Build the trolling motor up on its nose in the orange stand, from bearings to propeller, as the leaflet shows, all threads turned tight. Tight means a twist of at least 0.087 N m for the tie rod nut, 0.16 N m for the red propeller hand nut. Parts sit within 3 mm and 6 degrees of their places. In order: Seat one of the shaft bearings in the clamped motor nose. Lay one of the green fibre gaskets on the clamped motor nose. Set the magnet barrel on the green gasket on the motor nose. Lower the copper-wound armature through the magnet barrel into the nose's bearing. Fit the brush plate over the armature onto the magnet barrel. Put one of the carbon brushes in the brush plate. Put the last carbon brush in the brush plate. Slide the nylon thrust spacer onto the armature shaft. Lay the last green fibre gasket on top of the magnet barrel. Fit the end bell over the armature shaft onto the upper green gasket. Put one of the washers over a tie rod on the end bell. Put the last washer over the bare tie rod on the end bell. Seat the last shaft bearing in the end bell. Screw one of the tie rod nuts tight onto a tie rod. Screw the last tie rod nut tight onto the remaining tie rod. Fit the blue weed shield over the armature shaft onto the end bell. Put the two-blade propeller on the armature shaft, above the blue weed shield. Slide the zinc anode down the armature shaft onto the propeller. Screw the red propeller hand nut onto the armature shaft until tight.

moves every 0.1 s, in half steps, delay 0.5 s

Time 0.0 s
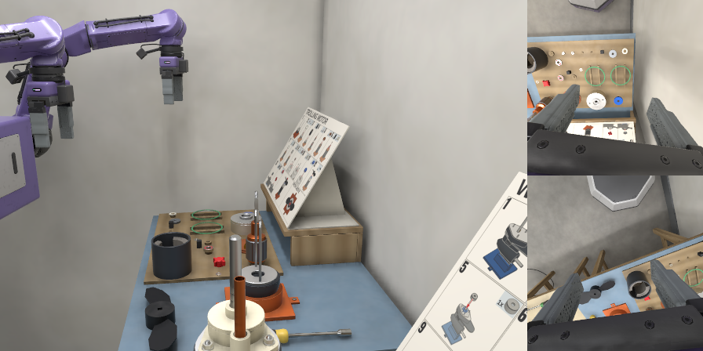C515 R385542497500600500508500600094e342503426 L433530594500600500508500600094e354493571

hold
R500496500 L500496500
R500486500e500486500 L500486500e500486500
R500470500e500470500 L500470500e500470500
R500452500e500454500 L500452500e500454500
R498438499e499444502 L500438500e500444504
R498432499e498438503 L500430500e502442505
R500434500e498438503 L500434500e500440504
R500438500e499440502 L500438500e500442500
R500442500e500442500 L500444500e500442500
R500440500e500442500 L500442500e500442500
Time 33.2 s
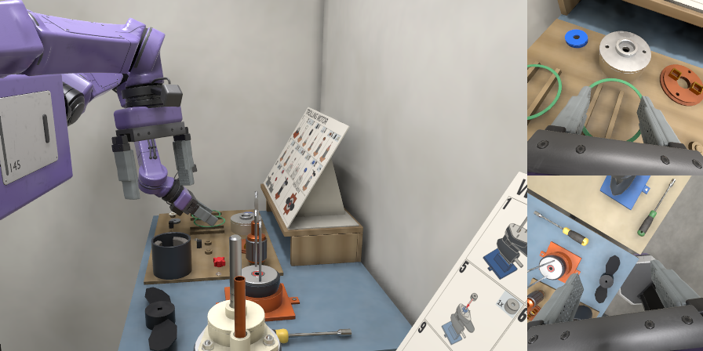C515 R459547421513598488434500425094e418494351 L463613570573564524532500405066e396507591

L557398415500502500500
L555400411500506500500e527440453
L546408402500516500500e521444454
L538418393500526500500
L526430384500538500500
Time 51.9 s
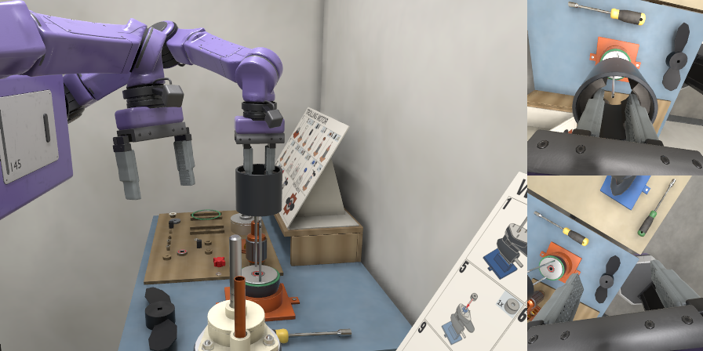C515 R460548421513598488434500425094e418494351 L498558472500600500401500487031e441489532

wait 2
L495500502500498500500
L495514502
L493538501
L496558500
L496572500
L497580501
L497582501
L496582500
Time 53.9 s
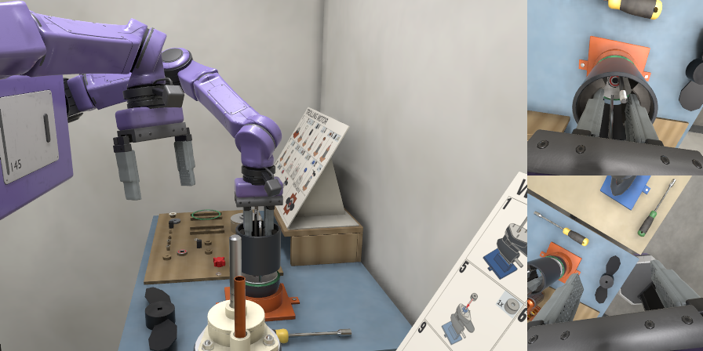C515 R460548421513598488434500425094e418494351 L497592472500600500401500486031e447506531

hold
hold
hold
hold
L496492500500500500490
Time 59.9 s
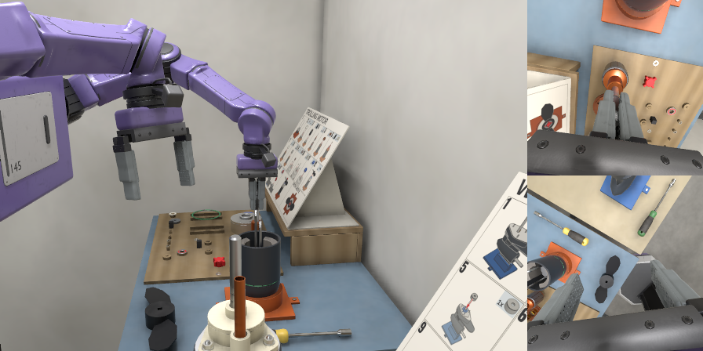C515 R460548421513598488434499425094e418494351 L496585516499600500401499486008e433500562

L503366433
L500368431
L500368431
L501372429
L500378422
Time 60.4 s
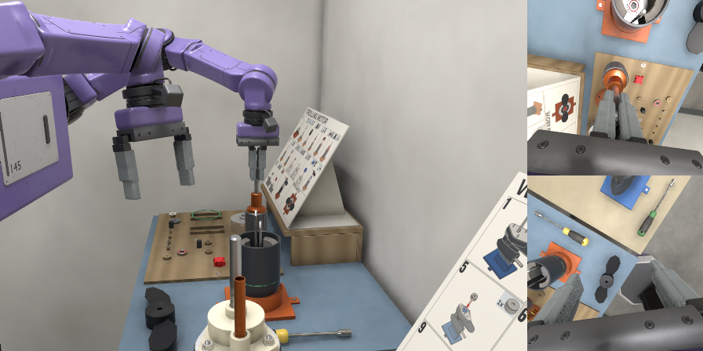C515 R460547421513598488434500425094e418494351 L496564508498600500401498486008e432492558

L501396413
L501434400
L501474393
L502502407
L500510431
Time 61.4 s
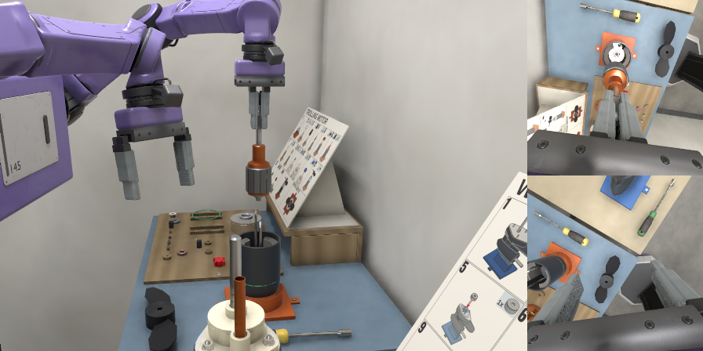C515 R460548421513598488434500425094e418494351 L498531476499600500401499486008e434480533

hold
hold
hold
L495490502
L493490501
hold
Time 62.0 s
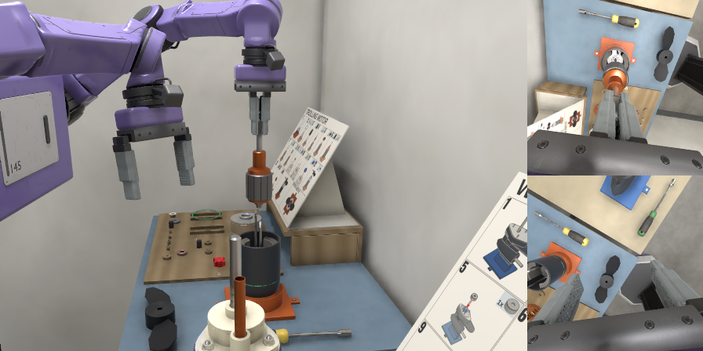C515 R460548421513598488434500425094e418494351 L498533472499600500401499486008e436481528

hold
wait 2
L497508501e499498502
L497526501e503504506
L496550500e509514512
L495566502e513522514
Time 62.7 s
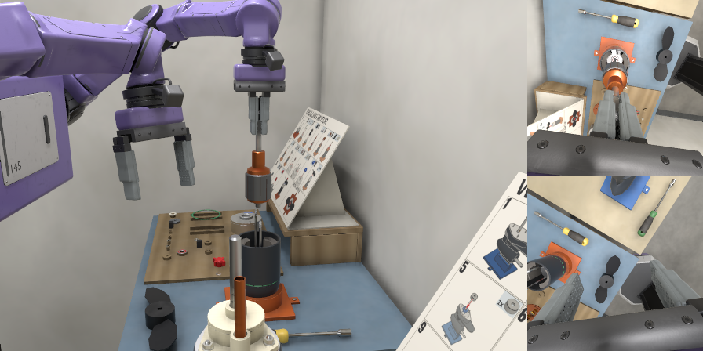C515 R460548421513598488434500425094e418494351 L497533472499600500401499486008e435481529

L496576500e515526513
L496574500500500500500e515526511
L496562500e512522507
L496550500e510520506
L496544500e510518503
L496544500e511518501
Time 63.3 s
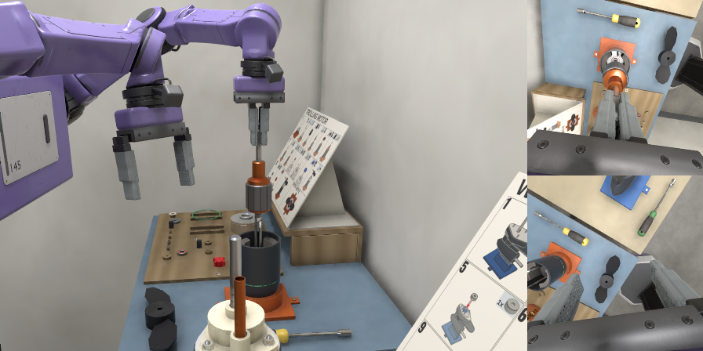C515 R460548421513598488434500425094e418494351 L497540472500600500401500486008e437482531

L496550500e511520501
L495556502e513524501
L497558501e513524501
L497556501e513524498
L497542501
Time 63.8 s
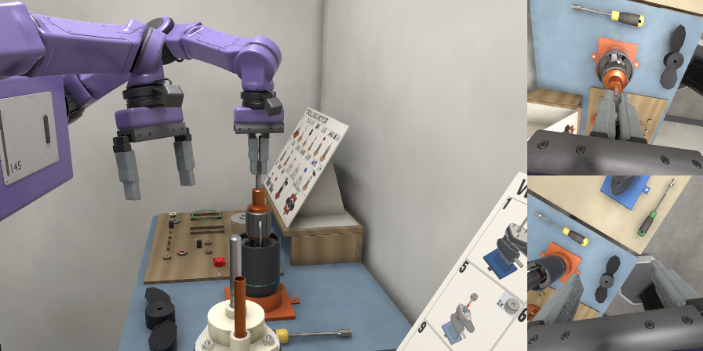C515 R460548421513598488434500425094e418494351 L497554472500600499401500486008e439487533

L496528500
L496516500
L496512500
L496510500
L497508501
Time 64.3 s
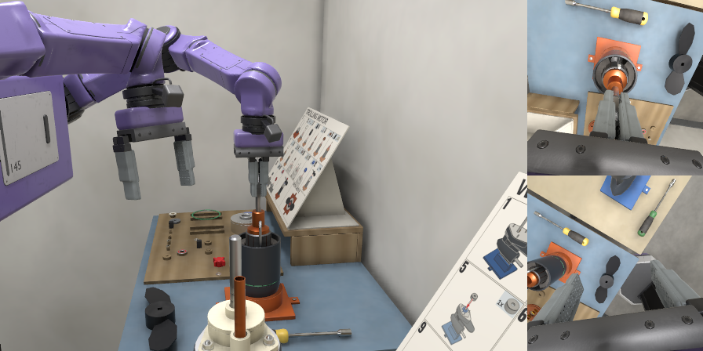C515 R460547421513598488434500425094e418494351 L497566472500600499401500486008e442492533

hold
hold
hold
hold
hold
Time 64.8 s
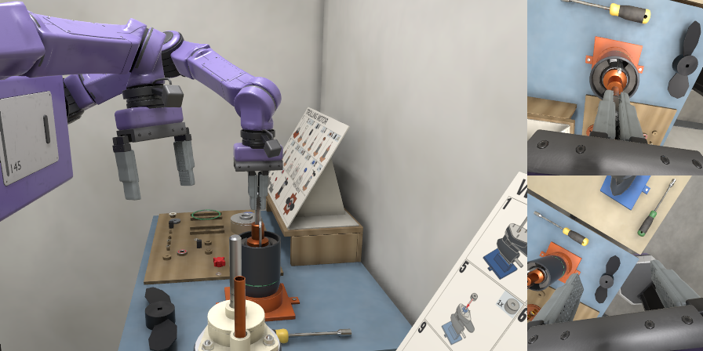C515 R460548421513598488434500425094e418494351 L497572472500600500401500486008e443495533

L498502499500500500516
hold
hold
L500504500
L500494500
L499478502
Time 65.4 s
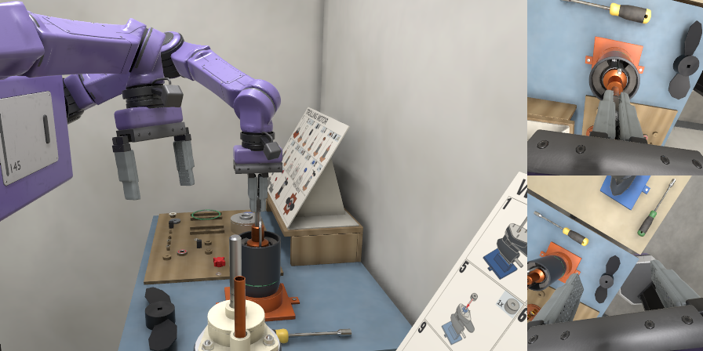C515 R460548421513598488434500425094e418494351 L497573472500600499401500486008e443495533

L499448502
L499414502
L500402509498492499500
L498412520496478500500
L496434535494464499500
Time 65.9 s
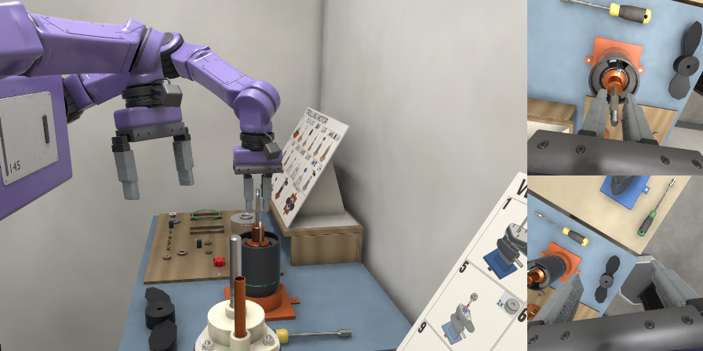C515 R459547421513598488434500425094e418494351 L497573472500600500401500486024e443495533

L496454544490456497500
L497472546490452497500
L497494546489450496500
L498514545490448497500
L497530542491448495500
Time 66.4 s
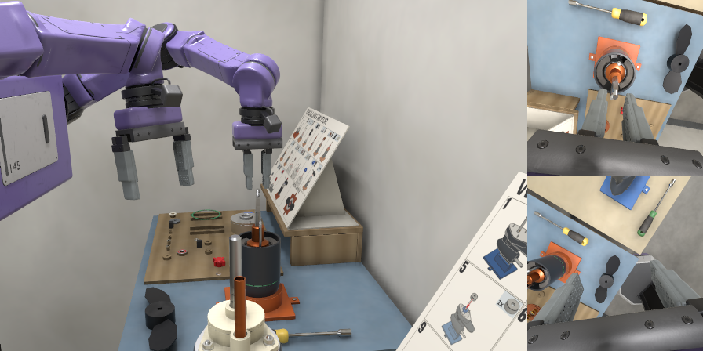C515 R459547421513598488434500425094e418494351 L497559473501600499402500482024e440489534

L498540540491450495540
L498544540491450492540
L497546542491450492540e483510546
L499546543491450492530
L499546543493450492500
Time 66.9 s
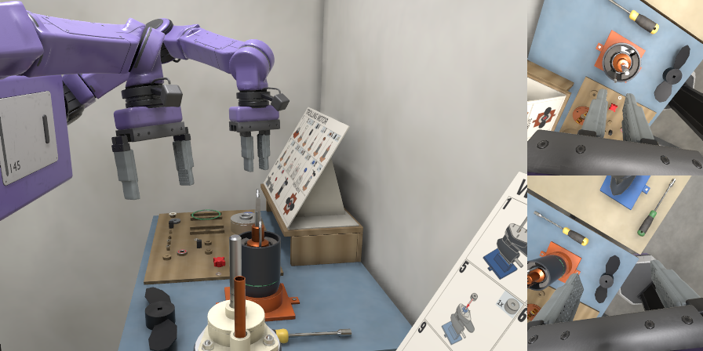C515 R459547421513598488434500425094e418494351 L496555482505600492414500449024e435488547

L499544543493450492500
L499546543494450490500
L499546543494450490500
L499546543494450490500
L498544545496450491500
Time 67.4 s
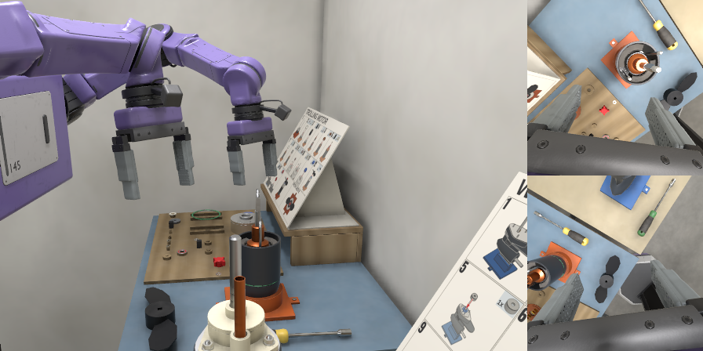C515 R459547421513598488434500425094e418494351 L496563491513599489436500423094e432490556

L498544545497450489500
L498544545497448489500
L498546545500450488500
L500546546500450488500
L499546547500450488500
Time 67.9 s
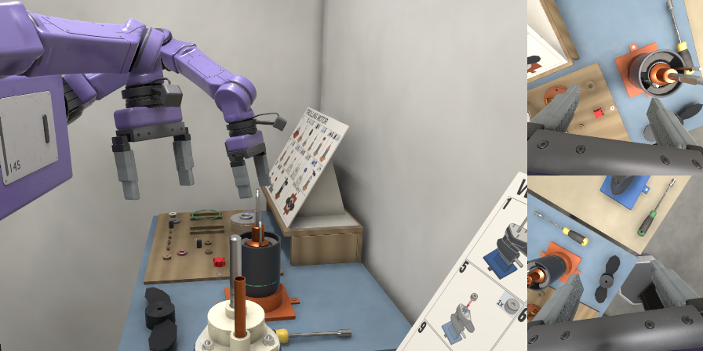C515 R459547421513598488434500425094e418494351 L496572498522597491462500407094e430492562

L499546547500450488500
L497546546501448489500
L497544546503448490500
L496546548504448489500
L496544548504450489500
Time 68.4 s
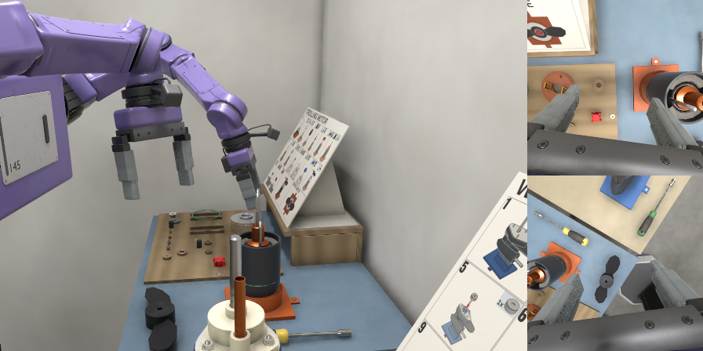C515 R459547421513598488434500425094e418494351 L496581508531595500499500400094e428494565

L496546548506450490500
L496544548506450490500
L495546550506450490500
L495544550508450491500
L493544549508450491500
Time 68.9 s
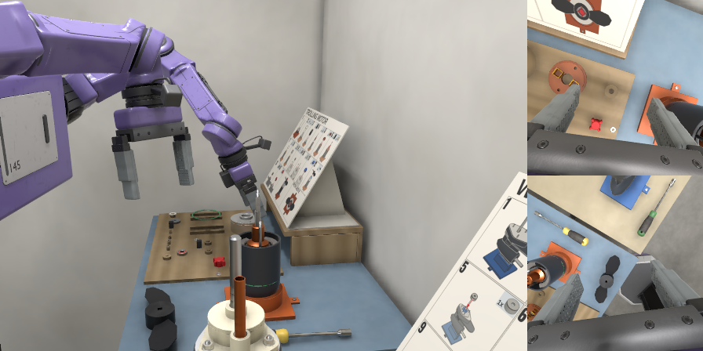C515 R459547421513598488434500425094e418494351 L496589516536593511530500405094e429496565

L493544549509450492500
L493544549509450492500
L491546548508450493500
L491544548510450494500
L492542551510450494500
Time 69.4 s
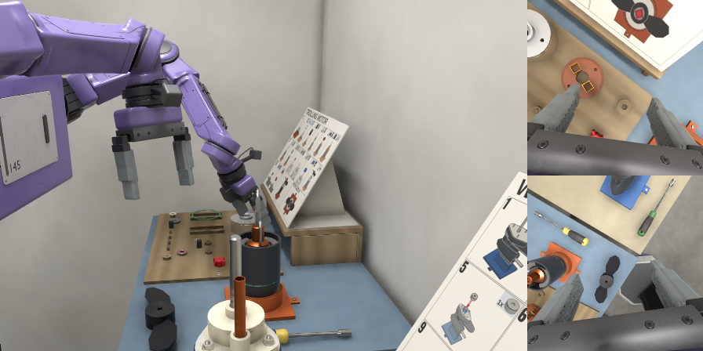C515 R459547421513598488434500425094e418494351 L495599527535589529563500422094e433500563

L489538551510450494500
L488536553510450494500
L490530547509456496500
L493524537508466498500
L495516525505478498500
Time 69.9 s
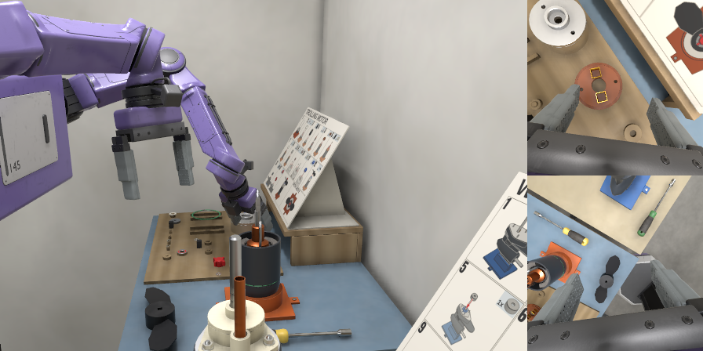C515 R459547421513598488434500425094e418494351 L493608537527585545586500448094e438506559

hold
hold
L499500502500498500500
hold
hold
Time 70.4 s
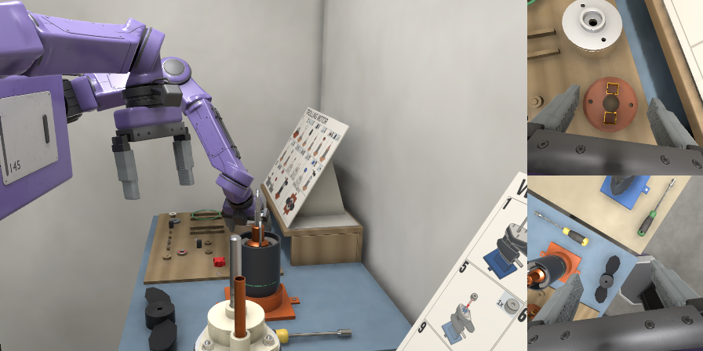C515 R459547421513598488434500425094e418494351 L492614545515582555597500474094e440511557

hold
hold
hold
L503500499
hold
hold
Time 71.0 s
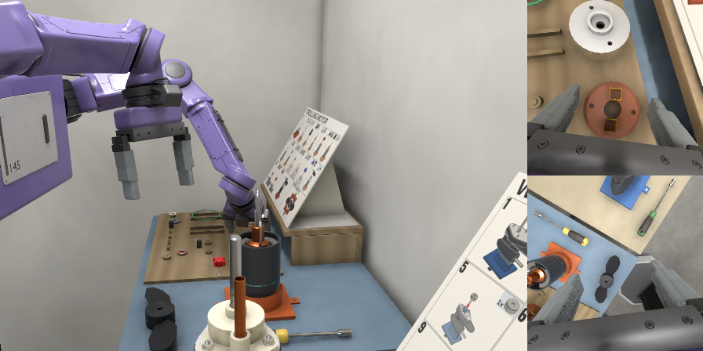C515 R459547421513598488434500425094e418494351 L491615547512581557598500479094e440512556

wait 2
L500508500
L500516500
L500528500502500501500
L500536500
L501536498
L500532500
hold
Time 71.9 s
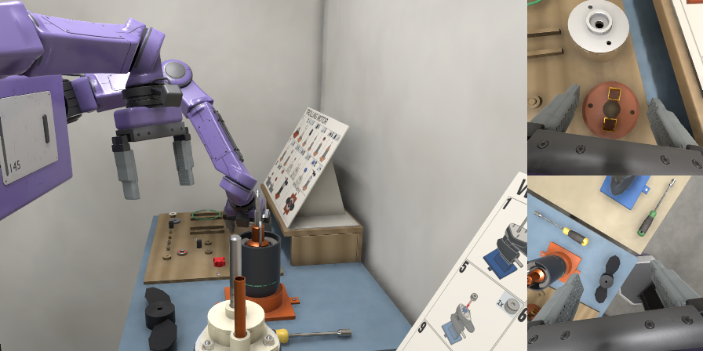C515 R459547421513598488434500425094e418494351 L492616547512581557598500479094e441513556

hold
hold
L498502499500500500460
L498502499500500500460
L498502499500500500460
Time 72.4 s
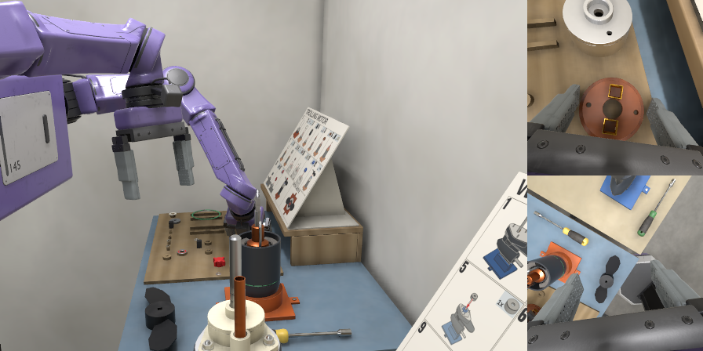C515 R459547421513598488434500425094e418494351 L492622547512581558598500480094e442517554

L500502500500500500490
L500502500500500500490
L500502500499500502490
hold
hold
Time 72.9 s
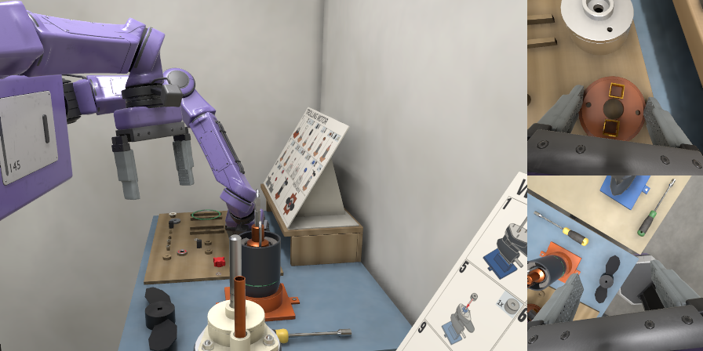C515 R459547421513598488434500425094e418494351 L492623547512581558598500480084e442518554

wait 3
L500486496500502500500
L501468489500506500500
L504440468500518500500e496450495
L507416447500528500500
L510398425502538501500
L511390415502544501500
L513388408502546501500
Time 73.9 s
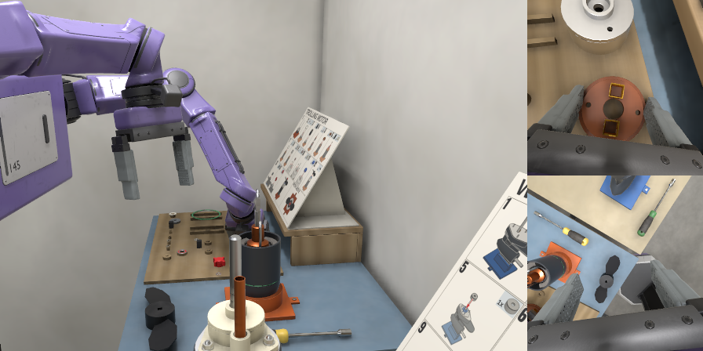C515 R459547421513598488434500425094e418494351 L492622546513581557598500479084e442517554

L513388408500546500500
L514388407500546500500
L513390404500548500500
L512392401500548500500
L511394398500548500500
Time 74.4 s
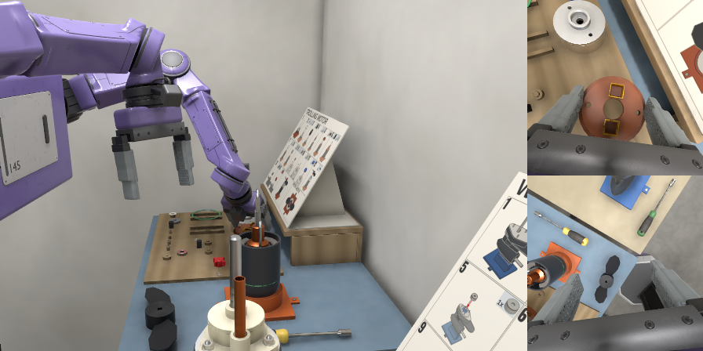C515 R459547421513598488434500425094e418494351 L494603533526581553590500456084e440502552

L511394398500548500500
L512394397500548500500
L512394397498548499500
L511394396498548499500
L511394396500548500500
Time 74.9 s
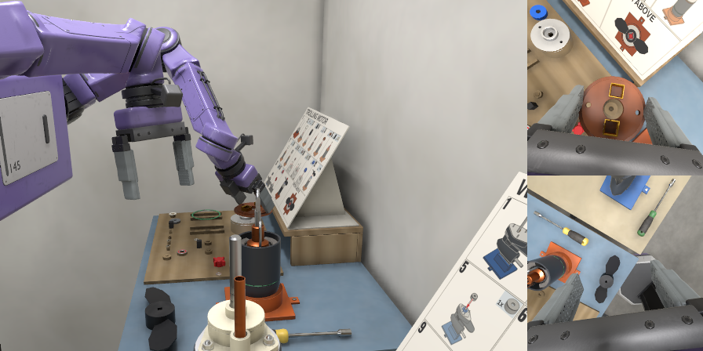C515 R459547421513598488434500425094e418494351 L496584516540581543573500432084e437492550

L510402393500548500500
L512430390500548500500
L509470390498548499500
L508516408498538499500
L505552434498528499500
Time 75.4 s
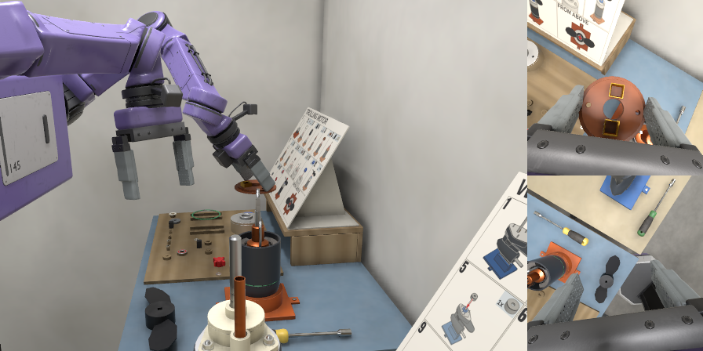C515 R459547421513598488434500425094e418494351 L498563496552581528548500412084e433483546

L503574463
L500584484e525530480
L499576497
L497560501
L497540501
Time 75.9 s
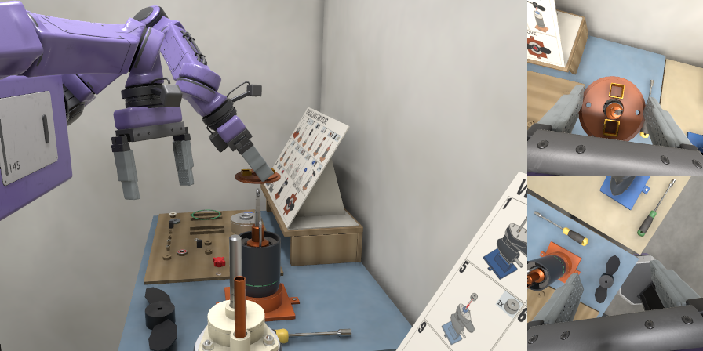C515 R459547421513598488434500425094e418494351 L500556474558581511518500402084e434481539

L500522500
L500510500
L500504500
hold
hold
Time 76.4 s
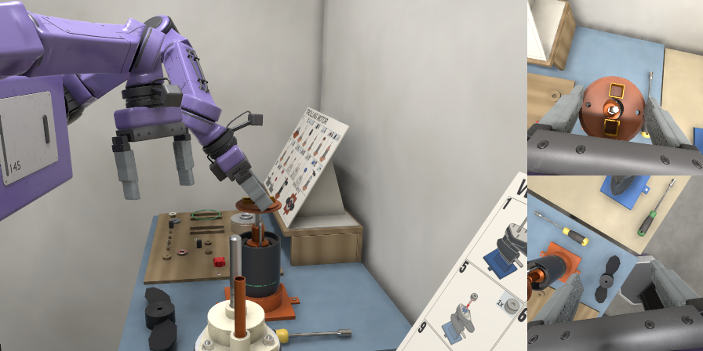C515 R459547421513598488434500425094e418494351 L500568472558581508515500401084e438486537

hold
L499504502
L499510502
L499514502
L499518502
L498524499
L498530499
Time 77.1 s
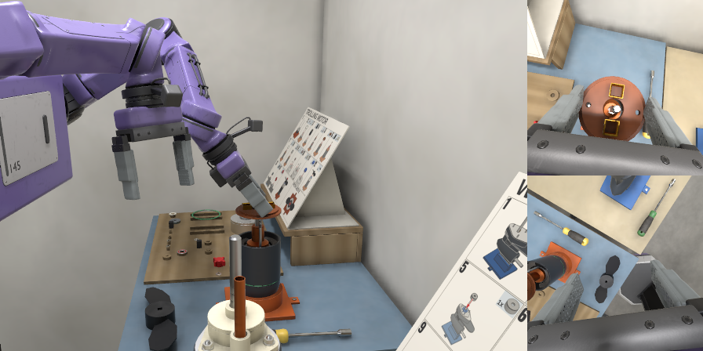C515 R459547421513598488434500425094e418494351 L500571472558581508515500401084e439487536

L500540500
L500546500
L500550500
L499548502
L499540502
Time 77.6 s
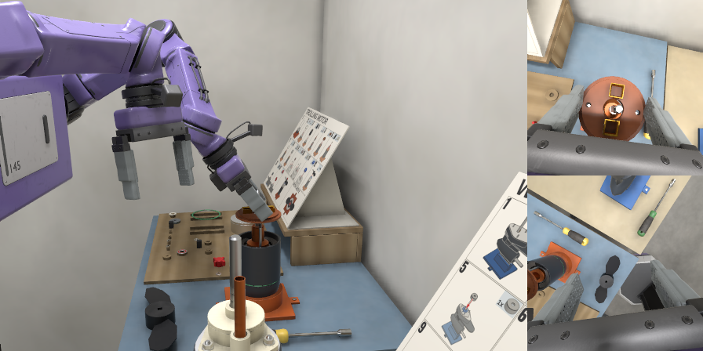C515 R459547421513598488434500425094e418494351 L500573472558581508515500401084e439489536

L499530502
hold
L498508499
hold
hold
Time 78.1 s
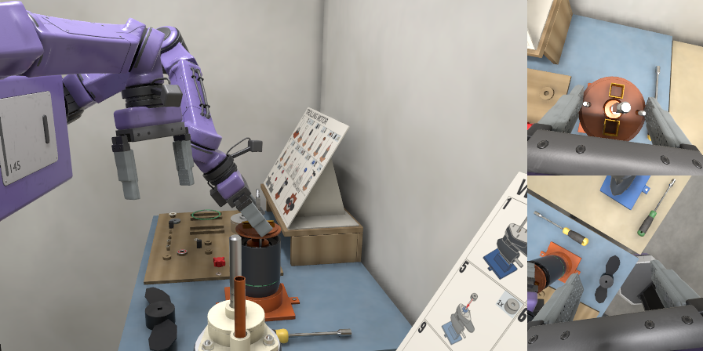C515 R459547421513598488434500425094e418494351 L500583472558581508515500401084e442494534

L500500500500502500510
hold
hold
hold
L500498500
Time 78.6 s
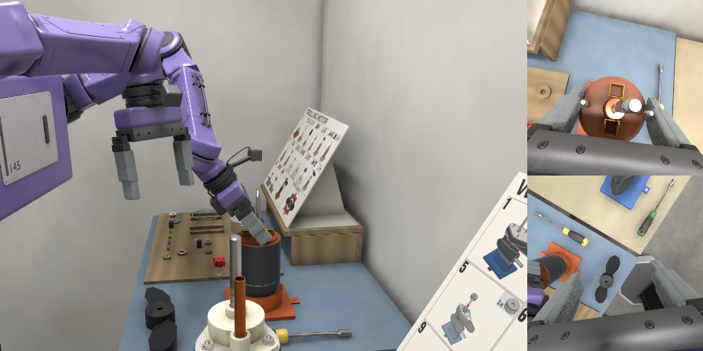C515 R459547421513598488434500425094e418494351 L500586473558581508515500401084e443495533

L500488500
L500476500
L500466500
L499464502
L499472502
hold
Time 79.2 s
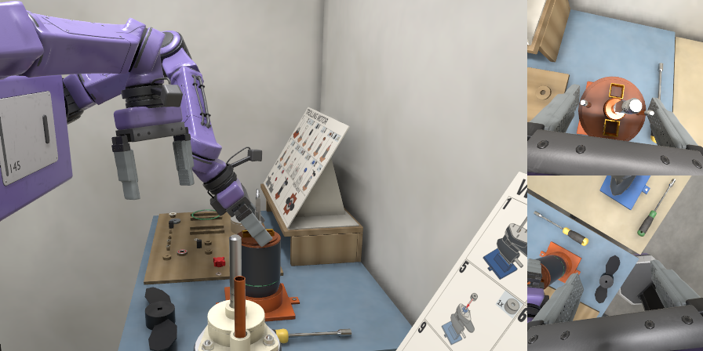C515 R459547421513598488434500425094e418494351 L500586473558581508514500401094e443495534

hold
hold
hold
L488490498
L475478495501500503500
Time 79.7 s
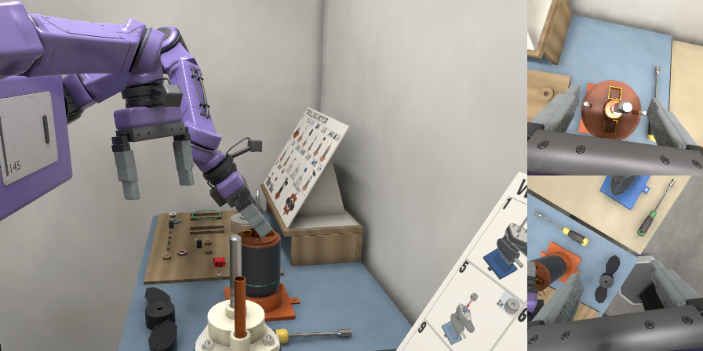C515 R459547421513598488434500425094e418494351 L500580473559581508514500401094e441492535

L461456496499500511500
L455442502497500521500
L453458522495498534500
L455490543494500543500
L454524566493500549500
L452544576494500552500
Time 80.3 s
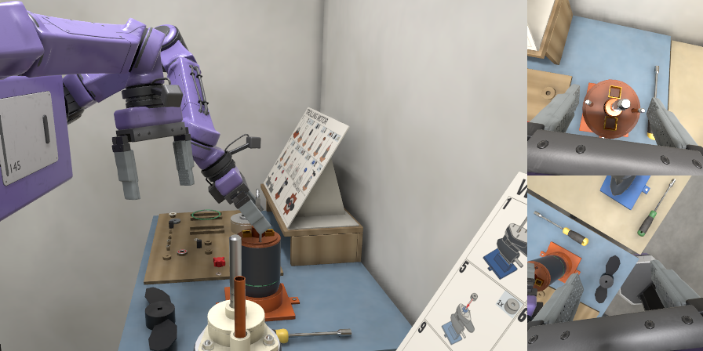C515 R459547421513598488434500425094e418494351 L498578472558581508514500401094e440490536

L449552582493500553500
L448554583493498553460
L448554583491498552460
L448554583492500551460
L447554585492500551474
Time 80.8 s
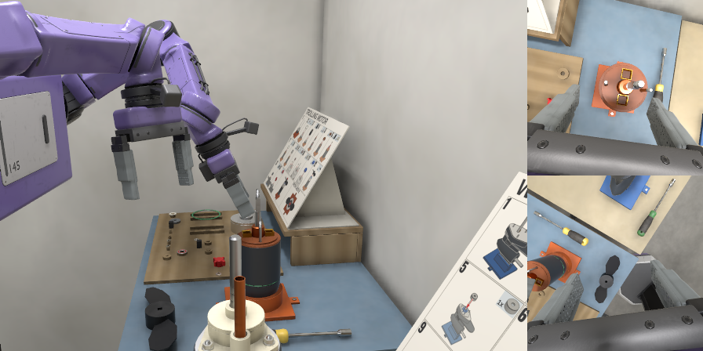C515 R459547421513598488434500425094e418494351 L489574479537593505514500401094e437490547

L448554588493500549500
L446558596494500543500
L444562604496500532500
L444566611498500520500
L444568615
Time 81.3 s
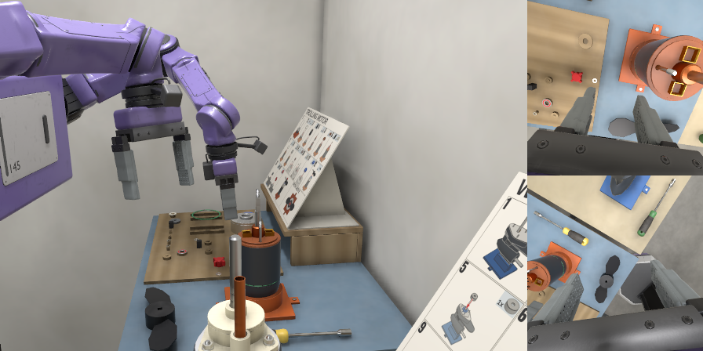C515 R459547421513598488434500425094e418494351 L479584495503600500514500401030e434498560

L446570616
L447570615
L449568611
L452564606
L460552588
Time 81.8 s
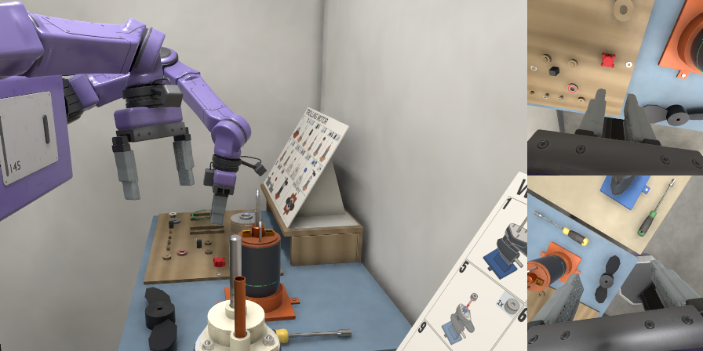C515 R459547421513598488434500425094e418494351 L469596514480598497514500401028e427505572

L471540564
L483524539
L491512520
hold
hold
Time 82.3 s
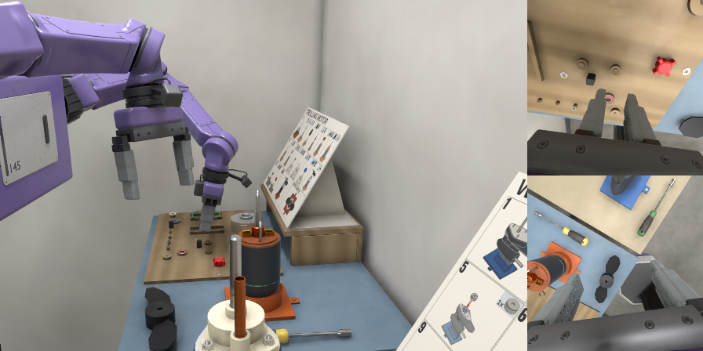C515 R459547421513598488434500425094e418494351 L460608535479598497514500401028e417510582

hold
L500500500
hold
hold
L500510500
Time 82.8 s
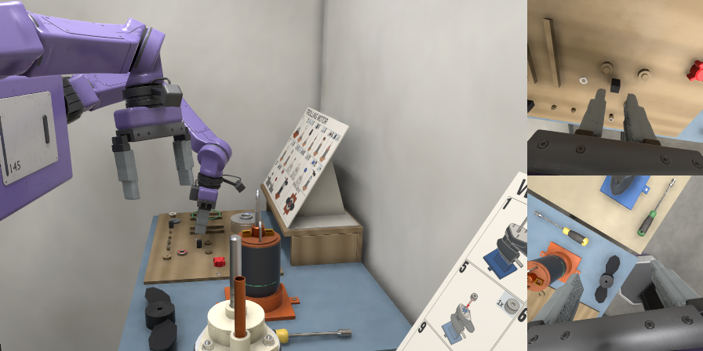C515 R459547421513598488434500425094e418494351 L456614543479598497514500401028e411513586

L500520500
L500534500
L501540498499498502500
L499542497
L499536497
L498524499
L500512500
hold
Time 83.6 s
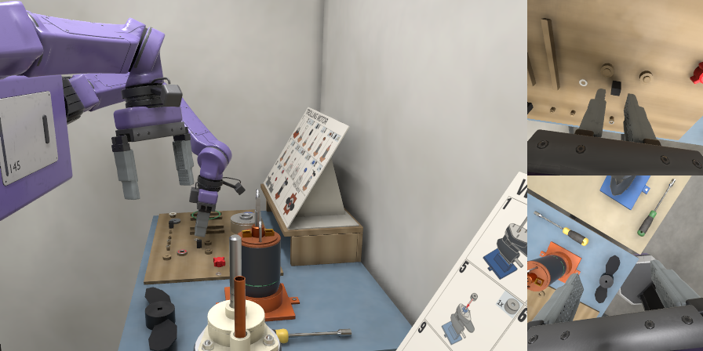C515 R459547421513598488434500425094e418494351 L456616543479598497514500401028e413514585

L500500500501500498493
L500500500
L500500500500500500493
hold
L500500500500500500495
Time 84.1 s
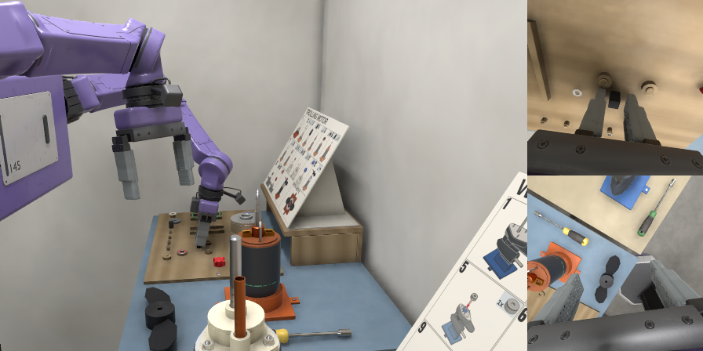C515 R459547421513598488434500425094e418494351 L456623543478597497515500401028e416516584

hold
L500500500500502500495
hold
hold
L500500500500500500500
